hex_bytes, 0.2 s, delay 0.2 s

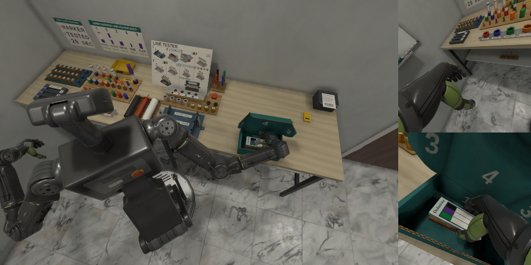R 345 939 455, -12 99 8, 22 -5 98, 51, tips 15 14 124, 21 80 125, 4 81 125, -13 80 121, -27 78 109. L -845 847 378, 9 99 11, 52 5 -85, 67, tips 15 -6 125, 21 -88 125, 4 -88 125, -13 -88 121, -27 -90 109. Base. Camera 1783, -2 87 49, 100 2 0

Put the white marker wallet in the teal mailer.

80080080080080080064780179C8018018578038018448028028457F98008377FF7FA8018018008008004E0800800800800800800800800800800800800800800800800800800
